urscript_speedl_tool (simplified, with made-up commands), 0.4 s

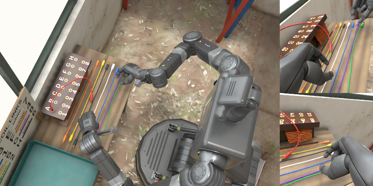R 56 1416 582, -48 86 -17, -53 -13 83, 10, tips 15 29 124, 16 65 126, 6 44 74, -10 40 66, -21 39 59. L -53 1415 373, 18 96 19, 40 11 -91, 9, tips 15 -30 125, 15 -64 126, 6 -44 74, -10 -40 66, -21 -39 59. Base. Camera 1509, 10 94 34, 99 -10 0

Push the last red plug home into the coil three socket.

right: speedl(in_tool([0.102, 0.043, 0.053, 0.19, -0.31, -0.63]), a=5)
right: rq_move(230)
right: set_thumb([0.000, 0.000, 0.000])
right: set_index([0.000, 0.000, 0.000])
right: set_middle([0.000, 0.000, 0.000])
right: set_ring([0.000, 0.000, 0.000])
right: set_little([0.000, 0.000, 0.000])
left: speedl(in_tool([-0.043, 0.073, -0.024, 0.10, -0.09, -0.10]), a=5)
left: rq_move(232)
left: set_thumb([-0.001, -0.003, 0.000])
left: set_index([0.000, 0.000, 0.000])
left: set_middle([0.000, 0.000, 0.000])
left: set_ring([0.000, 0.000, 0.000])
left: set_little([0.000, 0.000, 0.000])
set_base([0.000, 0.000, 0.000])
